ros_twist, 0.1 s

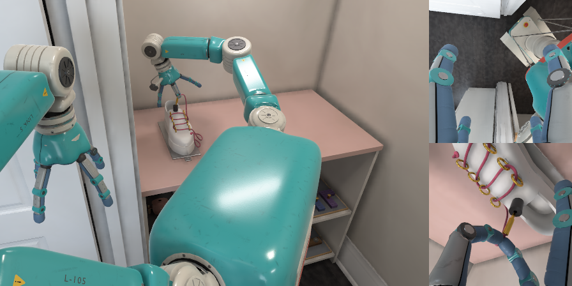R 454 -523 169, -33 -25 -91, 61 -79 0, 0, tips 0 -5 113, 84 0 118, 0 6 113, -85 0 117. L 282 190 353, -1 0 -100, 0 -100 0, 126, tips 0 73 123, 73 0 123, 0 -73 123, -73 0 123. Base. Camera -97 507 761, 30 -77 -57, -92 -39 5

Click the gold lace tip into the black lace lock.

right_twist: {linear: {x: 0.000, y: 0.000, z: -0.004}, angular: {x: 0.00, y: 0.00, z: 0.00}}
right_gripper: {position: 0.000}
right_thumb: {thumb_x: 0.000, thumb_y: 0.000, thumb_z: 0.000}
right_index: {index_x: 0.000, index_y: 0.000, index_z: 0.000}
right_middle: {middle_x: 0.000, middle_y: 0.000, middle_z: 0.000}
right_ring: {ring_x: 0.020, ring_y: 0.000, ring_z: 0.017}
left_twist: {linear: {x: 0.000, y: 0.000, z: 0.000}, angular: {x: 0.00, y: 0.00, z: 0.00}}
left_gripper: {position: 0.126}
left_thumb: {thumb_x: 0.000, thumb_y: 0.000, thumb_z: 0.000}
left_index: {index_x: 0.000, index_y: 0.000, index_z: 0.000}
left_middle: {middle_x: 0.000, middle_y: 0.000, middle_z: 0.000}
left_ring: {ring_x: 0.000, ring_y: 0.000, ring_z: 0.000}
cmd_vel: {linear: {x: 0.000, y: 0.000}, angular: {z: 0.00}}
